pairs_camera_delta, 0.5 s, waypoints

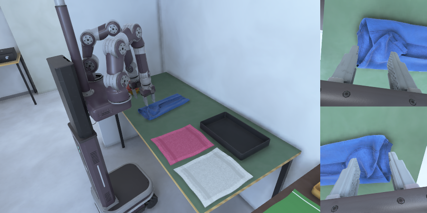R -70 -31 1405, 13 79 60, -79 45 -42, 50. L -155 -87 1502, 20 82 53, 78 -46 42, 50. Base. Camera 1629, -7 -85 -52

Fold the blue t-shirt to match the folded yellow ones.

R: position x=+5 y=+52 z=+32 | L: position x=+4 y=+52 z=+31 | base forward=+0 left=+0 turn_left=+0.0
